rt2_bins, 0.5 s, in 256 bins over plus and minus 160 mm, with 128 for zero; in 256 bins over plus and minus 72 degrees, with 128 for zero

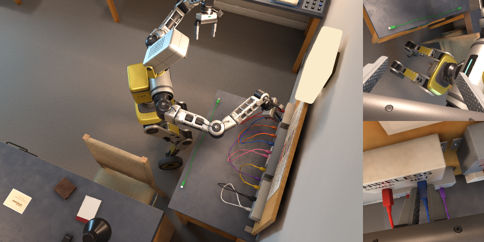R 659 -331 226, 49 -32 -81, -53 -85 1, 14. L 335 130 465, -20 -53 -82, -84 -34 43, 110. Base. Camera 133 -1011 1823, 0 43 -90, 98 -15 -8

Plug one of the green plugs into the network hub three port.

0 125 131 128 128 128 128 195 128 128 128 128 128 128 0 128 128 128
